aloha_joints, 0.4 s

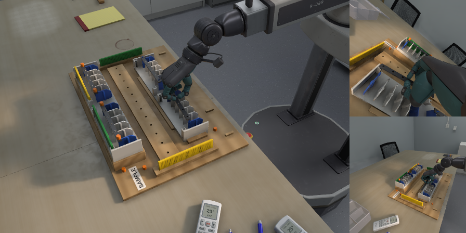R joints 7 82 49 12 -43 -12, 689 -33 102, 5 7 -100, 100 1 5, 0, tips 18 38 103, 19 58 105, 7 32 73, -8 29 65, -17 31 58. Torso joints 621. Base. Camera 1009 598 774, -31 -62 -73, -89 46 -1
[0.121, 1.427, 0.049, 0.203, -0.754, -0.207, 0.00, 0.018, 0.038, 0.103, 0.019, 0.058, 0.105, 0.007, 0.032, 0.073, -0.008, 0.029, 0.065, -0.017, 0.031, 0.058, 0.621, 0.000, 0.000, 0.000]

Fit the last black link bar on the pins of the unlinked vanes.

[0.118, 1.393, 0.039, 0.153, -0.698, -0.110, 0.00, 0.018, 0.042, 0.101, 0.020, 0.053, 0.102, 0.007, 0.032, 0.073, -0.008, 0.030, 0.064, -0.016, 0.031, 0.059, 0.621, 0.000, 0.000, 0.000]
